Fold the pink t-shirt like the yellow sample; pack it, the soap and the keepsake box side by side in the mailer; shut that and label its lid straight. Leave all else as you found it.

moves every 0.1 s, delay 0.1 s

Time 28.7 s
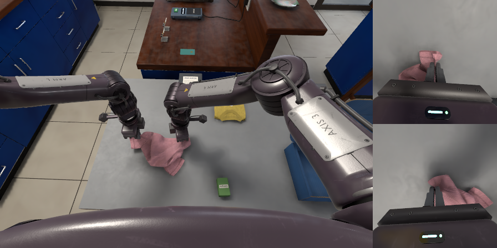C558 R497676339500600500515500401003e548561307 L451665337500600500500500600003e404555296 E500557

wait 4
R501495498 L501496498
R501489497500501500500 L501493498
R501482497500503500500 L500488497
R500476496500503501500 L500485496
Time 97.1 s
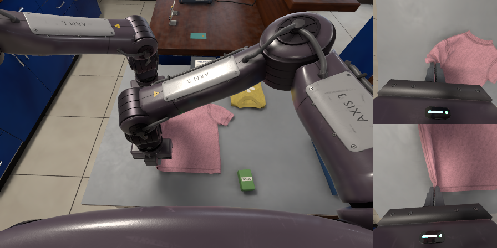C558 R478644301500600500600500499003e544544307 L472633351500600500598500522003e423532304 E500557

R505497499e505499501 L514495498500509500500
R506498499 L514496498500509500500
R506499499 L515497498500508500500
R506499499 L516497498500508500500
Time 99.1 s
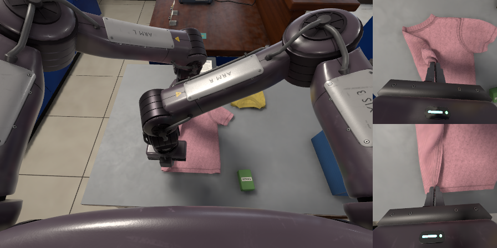C558 R488645300500600500600500495003e553543309 L504639350500600500589500455003e450533307 E500557

R503506499 L509517498500506500500
R502506499 L506516498500504500500
R501505499 L504513499
R501503499500501500500 L502509499501501500500
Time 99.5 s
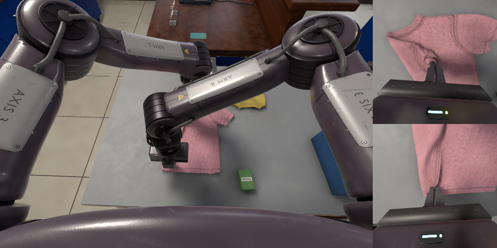C558 R490648300500600500600500495003e554544309 L507645350500600500586500448003e455538308 E500557

L501504499501501500500
hold
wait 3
L499499499
R499500499
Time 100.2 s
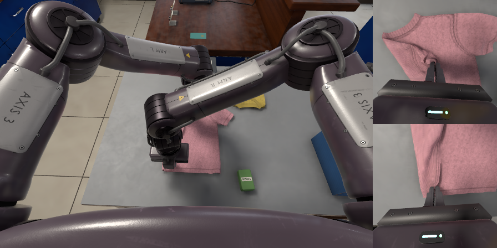C558 R490649300500600500600500494003e554545309 L508648350500600500585500447003e457540308 E500557

hold
hold
hold
L498497499500499500500
L496494500500497500500
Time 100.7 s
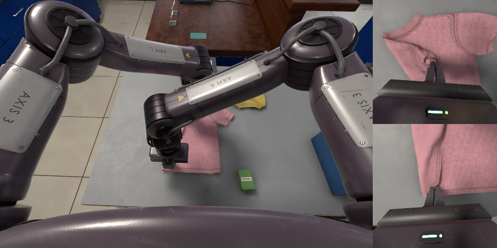C558 R490649300500600500600500494003e554545309 L508648350500600500585500447003e456540308 E500557

L493491501500496500500
L491489502500494500500
L489487502500493500500
L488485502500492500500
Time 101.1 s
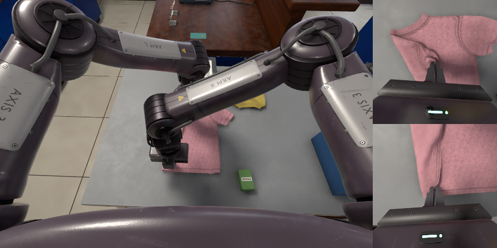C558 R490649300500600500600500494003e554545309 L505645350500600500587500452003e453538308 E500557

L487486503500492500500
L487488502499492500500
L488490502499492500500
L488491502500491500500
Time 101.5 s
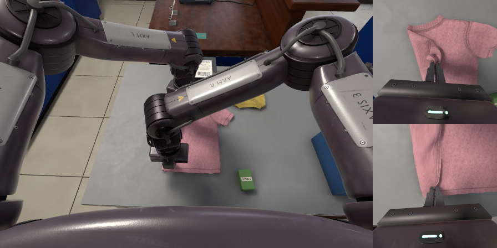C558 R490649300500600500600500494003e554545309 L500639352500600500593500464003e448535308 E500557

L488491501500491500500
L487490501500492500500
L488491502500492500500
L491493502500493501500
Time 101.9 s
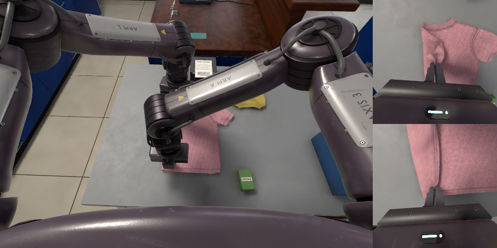C558 R490649300500600500600500494003e554545309 L494635353500600500597500476003e443533308 E500557

L499500500500498501500
L508507499500503500500
L513512499500507500500
L516513499501508500500
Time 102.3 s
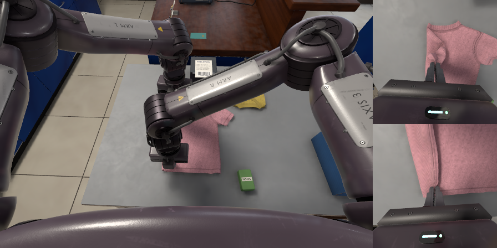C558 R490649300500600500600500494003e554545309 L493635354500600499598500480003e443534308 E500557

L515515498501507500500
L514517498500506500500
L512516498500505500500
L509515497501503500500
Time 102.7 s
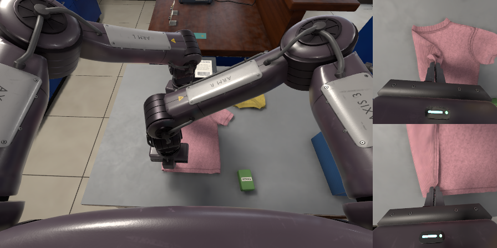C558 R490649300500600500600500494003e554545309 L500642354500600500595500469003e450538308 E500557

L506511498501502499500
L504508498
L502503498500501500500
hold
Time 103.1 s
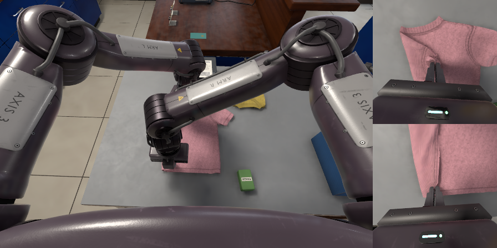C558 R490649300500600500600500495003e554545309 L503648353500600500594500466003e453542309 E500557

hold
hold
L498496499500499500500
L495491499500497500500
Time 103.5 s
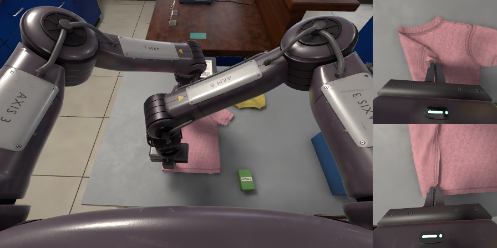C558 R490649300500600500600500494003e554545309 L503648353500600500594500465003e453542309 E500557

L492484498500496500500
L490480498500495500500
L488479497500493500500
L486480497500491500500
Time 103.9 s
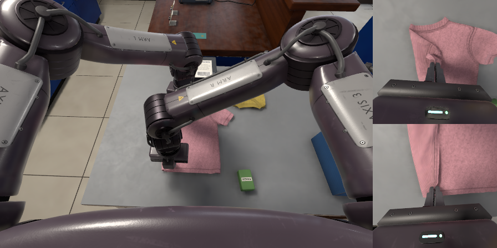C558 R490649300500600500600500494003e554545309 L499641353500600500596500472003e449538308 E500557

L485484497500490500500
L484487498500490500500
L484490498500489500500
L485490498499489500500
